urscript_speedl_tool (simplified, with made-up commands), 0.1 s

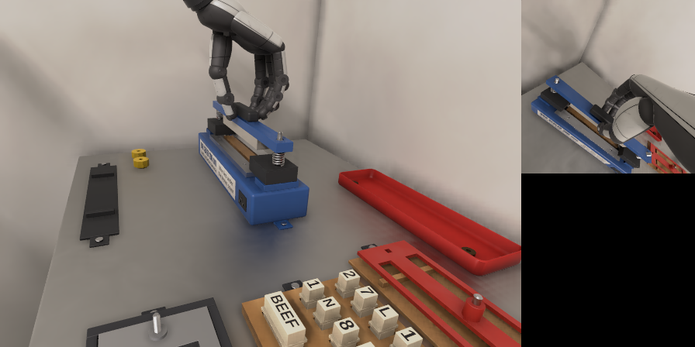R -25 121 627, 2 100 2, 86 -3 50, 27, tips 22 41 177, 30 90 179, 6 87 177, -18 85 173, -39 87 156. Base. Camera 266, 2 38 93, 100 -5 0

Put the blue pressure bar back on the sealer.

speedl(in_tool([0.002, -0.005, 0.000, 0.00, 0.00, 0.00]), a=5)
rq_move(177)
set_thumb([0.000, 0.023, -0.002])
set_index([0.000, -0.016, -0.003])
set_middle([0.000, 0.011, -0.001])
set_ring([0.000, 0.020, 0.000])
set_little([0.010, 0.028, 0.000])
set_base([0.000, 0.000, 0.00])
